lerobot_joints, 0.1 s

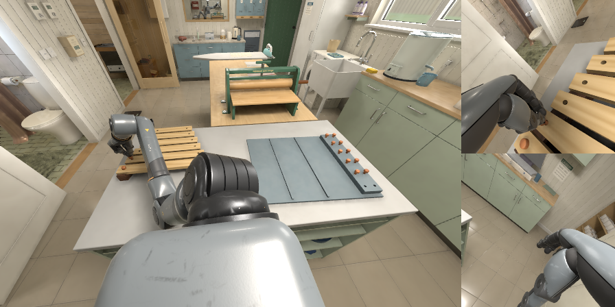R joints 80 53 -44 95 -117 94 -129, 587 -70 339, 0 0 -100, 100 0 0, 96, tips 17 -13 122, 29 106 123, 6 107 125, -18 107 121. L joints -29 15 110 90 0 -85 37, -345 644 86, 0 0 -100, 87 -49 0, 0, tips 16 -43 123, 24 -53 124, 6 -50 123, -13 -40 64. Torso joints 710. Base. Head 83 45. Camera 61 79 587, 8 71 -70, 99 -12 0
{"right_j1.pos": 79.8, "right_j2.pos": 53.2, "right_j3.pos": -44.2, "right_j4.pos": 94.7, "right_j5.pos": -116.5, "right_j6.pos": 93.8, "right_j7.pos": -129.3, "right_grip.pos": 100, "right_thumb_x.pos": 16.8, "right_thumb_y.pos": -12.7, "right_thumb_z.pos": 121.9, "right_index_x.pos": 29.1, "right_index_y.pos": 106.0, "right_index_z.pos": 123.5, "right_middle_x.pos": 5.6, "right_middle_y.pos": 107.0, "right_middle_z.pos": 124.6, "right_ring_x.pos": -18.0, "right_ring_y.pos": 106.8, "right_ring_z.pos": 121.1, "left_j1.pos": -29.3, "left_j2.pos": 14.6, "left_j3.pos": 110.0, "left_j4.pos": 90.5, "left_j5.pos": -0.4, "left_j6.pos": -84.8, "left_j7.pos": 36.8, "left_grip.pos": 0, "left_thumb_x.pos": 16.3, "left_thumb_y.pos": -43.4, "left_thumb_z.pos": 122.9, "left_index_x.pos": 24.0, "left_index_y.pos": -52.6, "left_index_z.pos": 124.4, "left_middle_x.pos": 5.6, "left_middle_y.pos": -50.0, "left_middle_z.pos": 122.8, "left_ring_x.pos": -13.2, "left_ring_y.pos": -40.1, "left_ring_z.pos": 63.5, "t1.pos": 709.6, "forward.pos": 0.0, "left.pos": 0.0, "turn_left.pos": 0.0, "pan.pos": 83.1, "tilt.pos": 44.7}

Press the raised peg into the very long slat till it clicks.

{"right_j1.pos": 80.1, "right_j2.pos": 52.9, "right_j3.pos": -44.3, "right_j4.pos": 94.8, "right_j5.pos": -116.6, "right_j6.pos": 94.2, "right_j7.pos": -128.9, "right_grip.pos": 100, "right_thumb_x.pos": 16.8, "right_thumb_y.pos": -12.7, "right_thumb_z.pos": 121.9, "right_index_x.pos": 29.1, "right_index_y.pos": 105.9, "right_index_z.pos": 123.5, "right_middle_x.pos": 5.6, "right_middle_y.pos": 107.0, "right_middle_z.pos": 124.6, "right_ring_x.pos": -18.0, "right_ring_y.pos": 106.8, "right_ring_z.pos": 121.1, "left_j1.pos": -28.7, "left_j2.pos": 14.0, "left_j3.pos": 109.7, "left_j4.pos": 88.6, "left_j5.pos": -0.3, "left_j6.pos": -82.7, "left_j7.pos": 37.2, "left_grip.pos": 0, "left_thumb_x.pos": 19.3, "left_thumb_y.pos": -61.2, "left_thumb_z.pos": 114.9, "left_index_x.pos": 23.0, "left_index_y.pos": -43.6, "left_index_z.pos": 120.3, "left_middle_x.pos": 5.6, "left_middle_y.pos": -44.4, "left_middle_z.pos": 119.9, "left_ring_x.pos": -13.1, "left_ring_y.pos": -40.1, "left_ring_z.pos": 61.2, "t1.pos": 709.1, "forward.pos": 0.0, "left.pos": 0.0, "turn_left.pos": 0.0, "pan.pos": 83.1, "tilt.pos": 44.7}
